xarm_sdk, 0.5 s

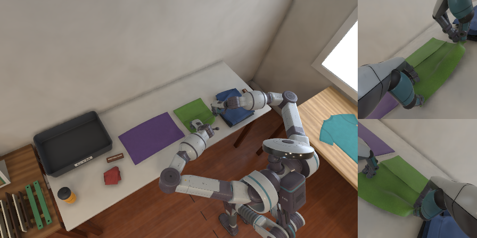R 734 -82 66, -9 -1 -100, 99 14 -9, 0, tips 19 44 154, 26 63 155, 5 62 153. L 701 132 32, 6 0 -100, -99 14 -6, 42, tips 21 -27 153, 30 -89 155, 6 -89 155. Base. Camera 115 837 1546, 41 -36 -84, -56 -83 8
right.set_servo_cartesian([734.3, -81.6, 65.9, -175.0, 0.0, 97.9])
right.set_gripper_position(0)
right.move_thumb(18.8, 44.5, 153.8)
right.move_index(25.9, 62.6, 154.6)
right.move_middle(5.2, 62.3, 152.9)
left.set_servo_cartesian([701.2, 132.2, 32.1, -176.3, 0.6, -98.1])
left.set_gripper_position(299)
left.move_thumb(20.8, -26.6, 153.1)
left.move_index(30.0, -89.1, 154.8)
left.move_middle(5.7, -88.6, 154.6)
base.move(0.0, 0.0, 0.0)

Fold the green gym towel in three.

right.move_thumb(24.8, 74.6, 142.1)
right.move_index(28.9, 42.9, 146.6)
right.move_middle(6.0, 56.8, 150.0)
left.set_servo_cartesian([701.4, 132.3, 22.1, -176.4, 0.6, -98.1])
left.move_thumb(20.9, -26.8, 152.6)
left.move_index(29.8, -89.5, 154.4)
left.move_middle(5.7, -88.1, 154.4)
base.move(0.0, 0.1, 0.0)
